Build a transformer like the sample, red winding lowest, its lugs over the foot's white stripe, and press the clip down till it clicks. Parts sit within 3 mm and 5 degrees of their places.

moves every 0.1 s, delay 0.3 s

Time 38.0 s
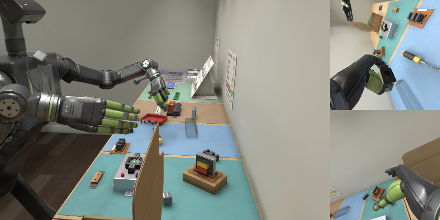C520 R470558399551541576585489449096t515488623i521606624m504606625r487607622l472604602e373598365 L500601545556582492515500599047t516485624i524423625m507423625r489458556l478459551e415584602

hold
hold
L492496496497496504500
L484494490493492508500
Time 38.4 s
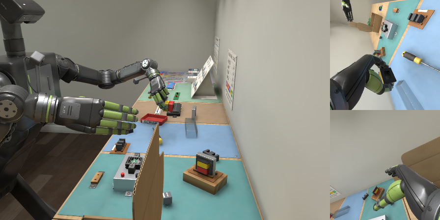C520 R470558398551541576585489449096t515488623i521606624m504606625r487607622l472604602e372598365 L499600544556582492515500599047t516485624i524423625m507423625r489458556l478459551e415584602

L478493485490488512500
L475493483487485516500
L474494483486483517500
L474495483486483518500
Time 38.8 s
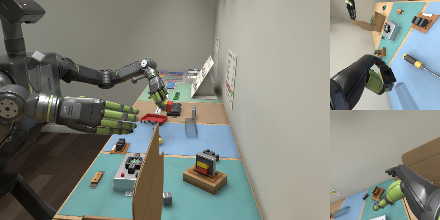C520 R470558398551541576585489449096t515488623i521606624m504606625r487607622l472604602e372598365 L496600542552585491509505599047t516485624i524423625m507423625r489458556l478459551e414583603

L475497484485483518500
L476498485485482518500
L476498485485482518500
L476499485485483518500
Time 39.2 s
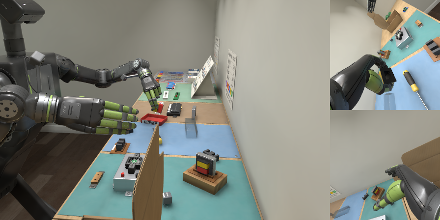C520 R470558398551541576585489449096t515488623i521606624m504606625r487607622l472604602e372598365 L484598534532593483481524595047t516485624i524423625m507423625r489458556l478459551e409583606

L476501486485483518500
L477502486485483519500
L476504486485483519500
L476505486485483518500
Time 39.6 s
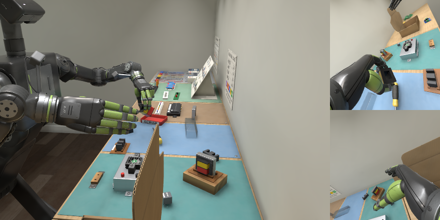C520 R470558398551541576585489449096t515488623i521606624m504606625r487607622l472604602e372598365 L474598527512594467449534579047t515485624i524423625m507423625r489458556l478459551e402582610

L476508486486482518500
L476511486486482519500
L477516487485483519500
L479520488485483518500
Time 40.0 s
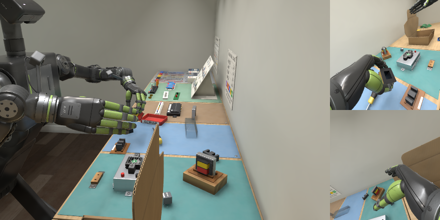C520 R470558398551541576585489449096t515488623i521606624m504606625r487607622l472604602e372598365 L463600520497585448422531555047t515485624i523423625m507423625r489458556l478459551e394578614

L482525491486484517500
L487528494488485516500
L493525497491489512500
L496520499495493507500
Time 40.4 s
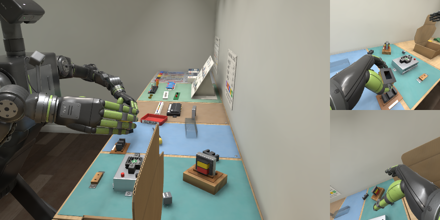C520 R470558398551541576585489449096t515488623i521606624m504606625r487607622l472604602e372598365 L453607514492570429405516526047t515485624i523423625m507423625r489458556l478459551e388578615

L498512500498497503500
hold
L500500500t503477496i500511499m499512497r500499500
hold
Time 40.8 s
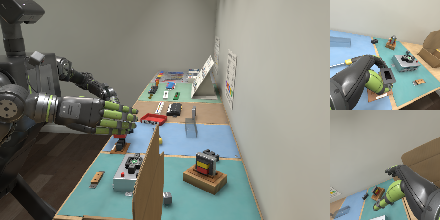C520 R470558398551541576585489449096t515488623i521606624m504606625r487607622l472604602e372598365 L450617511493558419400501509047t515485624i523424625m507423625r489458556l478459551e380588612

hold
hold
L499499501
L500502501
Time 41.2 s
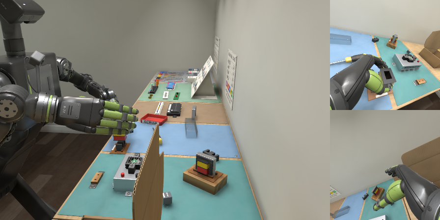C520 R470558398551541576585489449096t515488623i521606624m504606625r487607622l472604602e372598365 L450619511493557418400500508047t515485624i524424626m506423625r490457556l478459551e380589612

L500504501
L500504501
L500504501500499500500
L500504500
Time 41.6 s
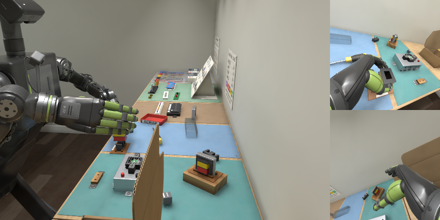C520 R470558398551541576585489449096t515488623i521606624m504606625r487607622l472604602e372598365 L450620511493557418400500508047t515485624i524424626m506423625r490457556l478459551e380590611

L499504500
L499504501
L499504501
L499504500
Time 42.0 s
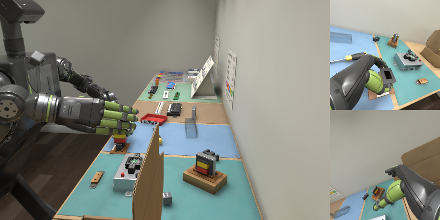C520 R470558398551541576585489449096t515488623i521606624m504606625r487607622l472604602e372598365 L450622511494557418400500507047t515485624i524424626m506423625r490457556l478459551e379591611

L499504500
L499504501
L500504501
L500504500
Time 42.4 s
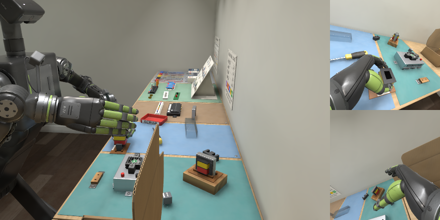C520 R470558398551541576585489449096t515488623i521606624m504606625r487607622l472604602e372598365 L450624511494557418400500507047t515485624i524424626m506423625r490457556l478459551e379592610

L499503500
L499504500
L499504500
L500503501t504477496i499511498m499511498
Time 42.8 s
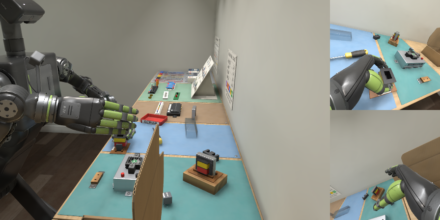C520 R470558398551541576585489449096t515488623i521606624m504606625r487607622l472604602e372598365 L450627512494558418400500507047t515485624i524424626m506423625r490457556l478459551e379593610

hold
L499500500
hold
hold
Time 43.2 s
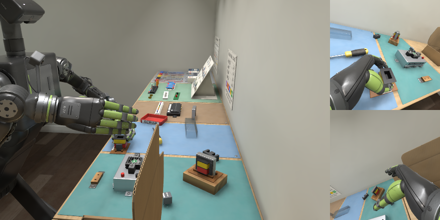C520 R470558398551541576585489449096t515488623i521606624m504606625r487607622l472604602e372598365 L450629512494557418400500507047t516485624i524424626m506424626r490457556l478459551e378593610

Lt501482497i499508499m500508498
L499499500t500494500i500503500m500503500
Lt500501500i500499500m500499500
Lt500503500i500497500m500497500
Lt501505500i500495500m500495500
L500498501t500516499i500483499m500483499r500502503l501501504
L500491504t499514499m500484499r500501503l500501503
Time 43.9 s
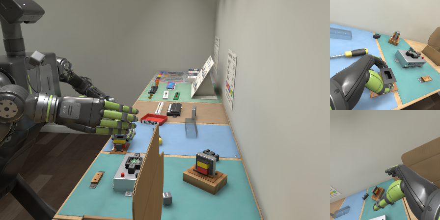C520 R470558398551541576585489449096t515488623i521606624m504606625r487607622l472604602e372598365 L450628512494557418400500507050t516487625i524422626m506422626r490457556l478459551e378593610

L502482508501501500500t499509500i500490500r500502506l501502506
L512477507505502498500t499502500m500497500r500500504l500501503
L524475503510504494500r500500504l500500503
L538482494517507490500r500500502l501500502e536521483
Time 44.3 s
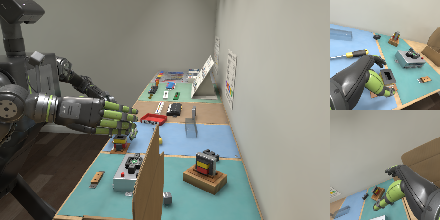C520 R470558398551541576585489449096t515488623i521606624m504606625r487607622l472604602e372598365 L450626513494558419400500508080t516501624i524406625m506406625r490458559l478460554e378592610

L547490485521508488500r500500502l501501502e548536468
L550494479523509487500l501500501
L548496480524510486500r500501501l500500501
L545496480525510486500r500501501
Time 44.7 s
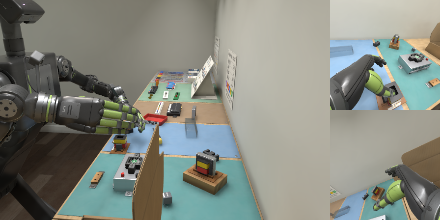C520 R469558398551541576585489448096t515488623i521606624m504606625r487607622l472604602e372598365 L466618511495576435402509518082t515502624i524405626m506405625r490459564l479461558e395596605

L543497480525509486500
L542498481524509486500r500500501
L541499481524510485500
L541499481524510485500
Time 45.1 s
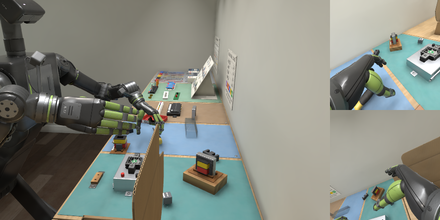C520 R470558398551541576585489448096t515488623i521606624m504606625r487607622l472604602e372598365 L486618503505594467409518538082t515502624i524405626m506405625r490460565l478461559e419600588

L542500481524510486500
L542502481523509486500
L543503481523510485500
L544505481524510486500
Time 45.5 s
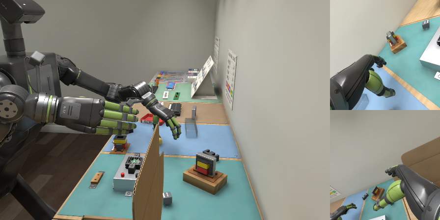C520 R470558398551541576585489448096t515488623i521606624m504606625r487607622l472604602e372598365 L503618497520598497419518556082t515502624i524405626m506405625r490459566l478461559e431597576

L545506482523510486500
L544508482521509486500e516483457
L541511485518508488500e512482459
L531512492512506492500
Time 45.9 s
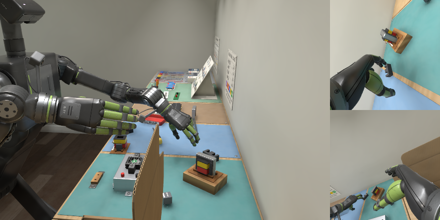C520 R470558398551541576585489448096t515488623i521606624m504606625r487607622l472604602e372598365 L526620488543585530433508574082t515502624i524405626m506405625r490459566l478461559e445588553

L520512497507504495500
L509510500
L503505502
hold
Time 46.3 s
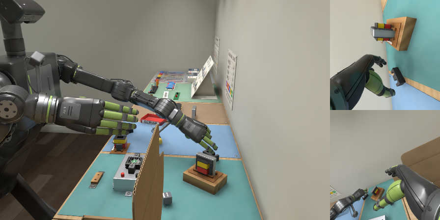C520 R470558398551541576585489448096t515488623i521606624m504606625r487607622l472604602e372598365 L541625483556571542441499580082t515502624i524405626m506405625r490459566l478461559e448583539

hold
hold
hold
hold
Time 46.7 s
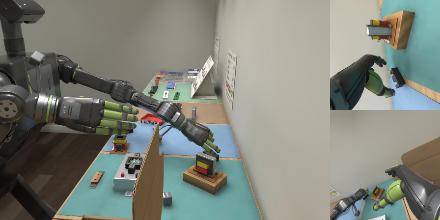C520 R470558398551541576585489449096t515488623i521606624m504606625r487607622l472604602e372598365 L542626484557571542441500581082t515502624i524405626m506405625r490459566l478461559e448583538

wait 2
L500505504
L502513507499500500500
L504519509
L504520508499501501500
L503515506
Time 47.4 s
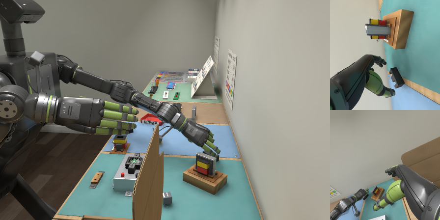C520 R470558398551540576585489449096t515488623i521606624m504606625r487607622l472604602e372598365 L542628484557571542441500581082t515502624i524405626m506405625r490459566l478461559e448584538

L502508503
L500503501
hold
hold
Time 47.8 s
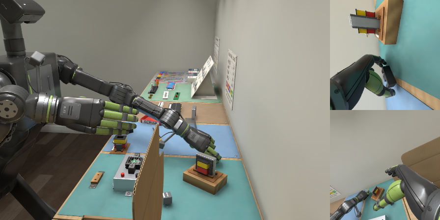C520 R470558398551541576585489449096t515488623i521606624m504606625r487607622l472604602e372598365 L545636487556572541441500581082t515502624i524405626m506405625r490459566l478461559e447586536

hold
Lt500494500i500503500m500505500
hold
Lt500494500i500503500m500505500
Lt500494500i500503500m500505500
Lt500494500i500503500m500505500
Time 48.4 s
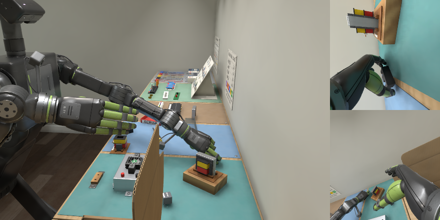C520 R470558398551541576585489449096t515488623i521606624m504606625r487607622l472604602e372598365 L545637487557572541441500581080t515500624i524406626m506406625r490459566l478461559e447587536

Lt500495500i500503500m500505500
Lt500500501i500504500m500505500
Lm501500500
Li500504500
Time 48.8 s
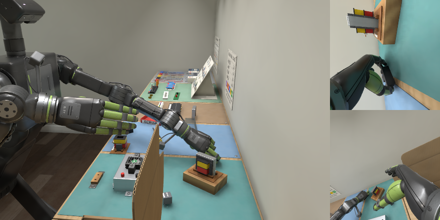C520 R470558398551540576585489449096t515488623i521606624m504606625r487607622l472604602e372598365 L545637487557572541441500581066t515493624i524410626m506413625r490459566l478461559e447587536

Lt500502500i500504500
Lt500503500i500504500
Lt500498500i500501500m500503500
Lt501485499i499506499m499508498r500500498l501500498
Lt501474497i499511499m499513497r500500497
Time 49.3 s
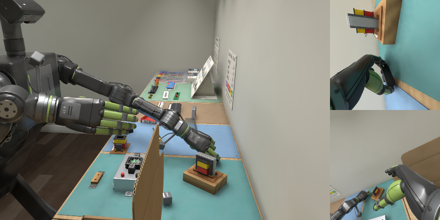C520 R470558398551540576585489449096t515488623i521606624m504606625r487607622l472604602e372598365 L545636487557572541441500581065t515494625i524415626m507414626r490459566l478461559e447587536

L499494501t501473496i499513499m499513497r500500497l501499497
L499485501t502471495i499516498m500516497r500500497
L496473502498501504500i499517498r500500497l501500498
L488464504497503510500t501472495r500500497l500500498
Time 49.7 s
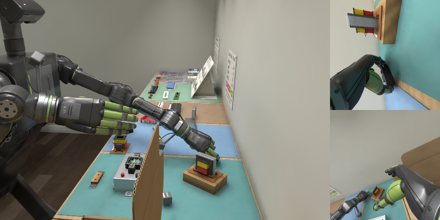C520 R470558398551541576585489449096t515488623i521606624m504606625r487607622l472604602e372598365 L545637487556572541441500581060t515491625i524416625m506416625r490459564l479461558e447587536

L478462508496505515500r500500497l500500498
L466466511494507519500
L458473513493508522500t500471495i498515498r500499497l500499498e501486533
L454480513493508523500
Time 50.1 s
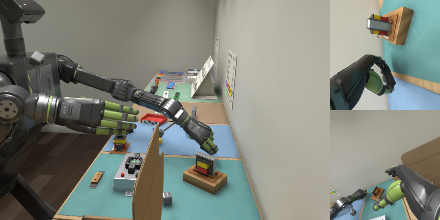C520 R470558398551540576585489449096t515488623i521606624m504606625r487607622l472604602e372598365 L541625488550578537444497583059t516491624i524417625m507417625r490460560l479460555e448583541

L453486513494508524500
L452488513494509525500r500499499l500499499
L451491513493509526500
L452494514493508526500
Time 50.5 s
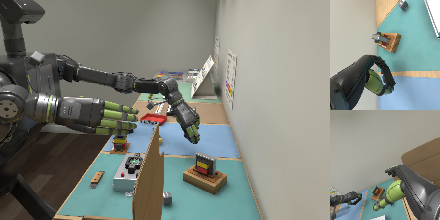C520 R470558398551540576585489449096t515488623i521606624m504606625r487607622l472604602e372598365 L522616492527593524457489590059t515492624i524417625m507417625r490459557l478459552e449577555

L451495514493508527500r499499499l500500499
L452496513493509526500
L452498513493509525500
L451498513493508525500e491510512
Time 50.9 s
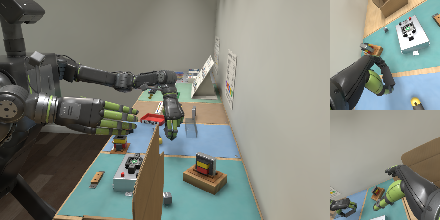C520 R470558398551540576585489449096t515488623i521606624m504606625r487607622l472604602e372598365 L500613498493599513475485596059t514492624i523418625m507417625r490458557l478458552e446578564

L451499513493508525500e490512512
L451501513493508524500e488516511
L452503512494507522500t503470496e486518512
L454504511495506520500
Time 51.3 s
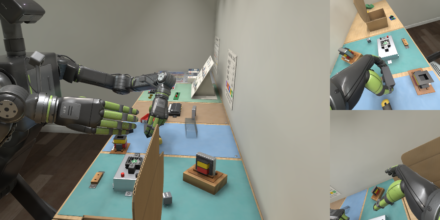C520 R470558398551540576585489449096t515488623i521606624m504606625r487607622l472604602e372598365 L476612503455589506495491599059t514492624i523418625m507417625r489457556l478458551e442584571

L461506510496505516500
L472508507498503510500
L483508504499502505500
L493504502
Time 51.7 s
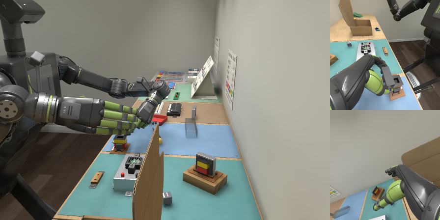C520 R470558398551540576585489449096t515488623i521606624m504606625r487607622l472604602e372598365 L458613507434575505505498600059t514492624i523418625m507417625r489457556l478458551e437589575

L498501501500500501500
hold
hold
hold
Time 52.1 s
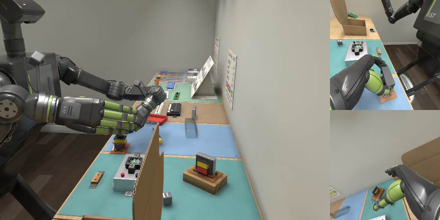C520 R470558398551541576585489449096t515488623i521606624m504606625r487607622l472604602e372598365 L452616509430571506508500600059t514492624i523418625m507417625r489457556l478458551e433593578

L499500501
L498502502
L497503502
L496503503501499499500
L496503503
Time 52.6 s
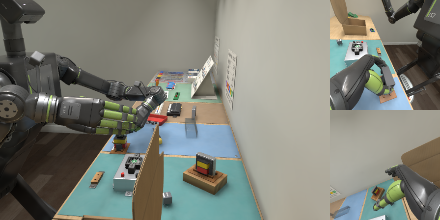C520 R470558398551541576585489449096t515488623i521606624m504606625r487607622l472604602e372598365 L452617509429571506508500600059t514492624i523418625m507417625r489457556l478458551e433593577

L497503502
L499503501t504470495m499515497
L499504500
L499504500
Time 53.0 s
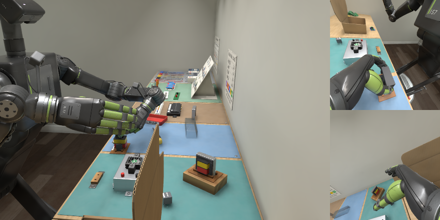C520 R470558398551541576585489449096t515488623i521606624m504606625r487607622l472604602e372598365 L451619510430571506507499600059t514492624i523418625m507417625r489457556l478458551e431594579

L499504501
L499499501
hold
hold
